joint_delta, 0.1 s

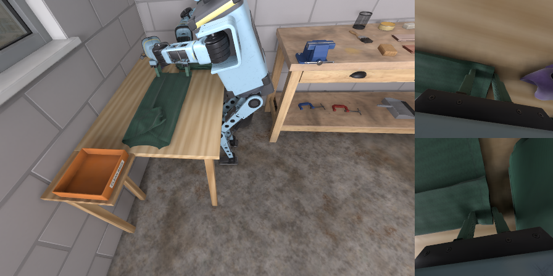R joints 101 40 -102 135 -114 79 98, 311 -126 814, 0 7 -100, -1 -100 -7, 37. L joints 101 -18 -90 42 -103 83 60, 532 -126 815, 0 1 -100, -1 -100 -1, 38. Torso joints 416. Base. Camera -8 1019 1481, 13 -62 -77, -99 -11 -8

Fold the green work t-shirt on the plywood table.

R497494498494498503502497 L495510501510502494497498 B500500500
